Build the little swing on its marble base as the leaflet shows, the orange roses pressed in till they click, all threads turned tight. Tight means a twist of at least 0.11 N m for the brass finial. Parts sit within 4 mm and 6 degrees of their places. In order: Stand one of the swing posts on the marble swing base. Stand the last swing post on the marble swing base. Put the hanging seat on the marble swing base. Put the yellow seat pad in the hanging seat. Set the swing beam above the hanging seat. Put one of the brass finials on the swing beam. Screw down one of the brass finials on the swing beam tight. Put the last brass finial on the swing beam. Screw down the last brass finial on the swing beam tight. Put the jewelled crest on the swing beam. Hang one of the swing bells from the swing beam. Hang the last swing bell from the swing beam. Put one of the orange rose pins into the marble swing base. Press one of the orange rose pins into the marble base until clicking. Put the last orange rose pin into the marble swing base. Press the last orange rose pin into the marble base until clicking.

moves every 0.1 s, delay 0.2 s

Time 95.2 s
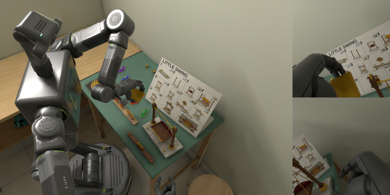C550 R521740331498531595600498503016t515526624i515568625m507544574r490540566l478539560e447671270 L492705413538591518440539430053t515489625i524421625m507420625r490457556l478458551e474631452

L519531461502512497500e510544477
L518537466502511497500e507547479
L516542472501509497500e504552485
L512544479501507498500e503554491
L509544484500506498500e500554496
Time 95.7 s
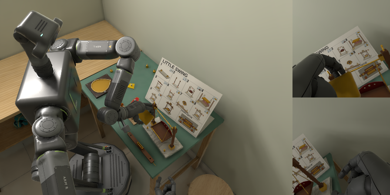C550 R521740331498531595600498503016t515526624i515568625m507544574r490540566l478539560e447671270 L501722395544588514431544443053t515489625i524421625m507420625r490457556l478458551e479655441

L507541488500505498500e497551498
L506535491500504499500e494546498
L505531493500503499500e493538499
L503526495500502499500e493531499
L502519497500502499500e494524499
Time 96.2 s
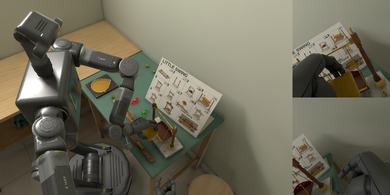C550 R521740331498531595600498503016t515526624i515568625m507544574r490540566l478539560e447671270 L506742388547587511427546449053t515489625i524421625m507420625r490457556l478458551e478680440

L501514499e495518500
L500508500e497510500
hold
hold
hold
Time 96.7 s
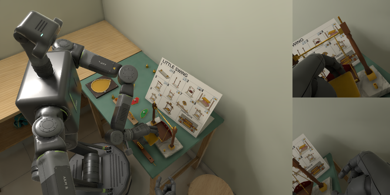C550 R521740331498531595600498503016t515526624i515568625m507544574r490540566l478539560e447671270 L506749386548587511427547450053t515489625i524421625m507420625r490457556l478458551e476688440

hold
hold
L499499502
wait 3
L503499503500500501500
L506498505e500504507
L509498507499500501500e499509512
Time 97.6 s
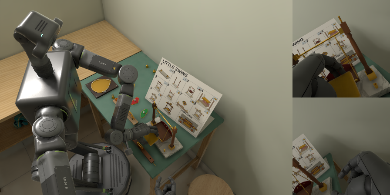C550 R521740331498531595600498503016t515526624i515568625m507544574r490540566l478539560e447671270 L507749387548587511427546450053t515489625i524421625m507420625r490457556l478458551e476688440

L511499509499499502500e499509514
L514500511e498510514
L516501511e498509513
L516501511e500504511
L514501510
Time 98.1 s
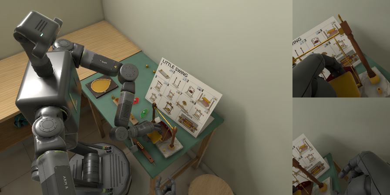C550 R521740331498531595600498503016t515526624i515568625m507544574r490540566l478539560e447671270 L514749391545588511426544449053t515489625i524421625m507420625r490457556l478458551e475692448

L513500509
L511501508
L508502507
L506502506
L504502504
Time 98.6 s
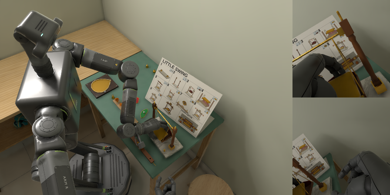C550 R521740331498531595600498503016t515526624i515568625m507544574r490540566l478539560e447671270 L520750395546588511426544449053t515489625i524421625m507420625r490457556l478458551e476691452

L502502502
L500502501
L499500501
L499499501
hold
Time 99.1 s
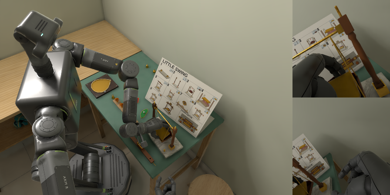C550 R521740331498531595600498503016t515526624i515568625m507544574r490540566l478539560e447671270 L522752397546588511426544449053t515489625i524421625m507420625r490457556l478458551e476692452

Lt501490499i500505500m499505499
Lt500496500i500502500m500502500
Lt500501500i500499500m500499500
Lt500501500i500499500
Lt500502500i500498500m500498500
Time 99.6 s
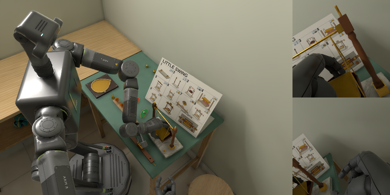C550 R521740331498531595600498503016t515526624i515568625m507544574r490540566l478539560e447671270 L522751397546588510426544449056t515490625i524420625m507419625r490457556l478458551e476692452

Lt500502500i500498500m500497500
Lt500503500i500496500m500496500
Lt500502500i500496500r500501502l500501501
Lt500501500m500498500r500501504l501502503
Lt500499500l501502506
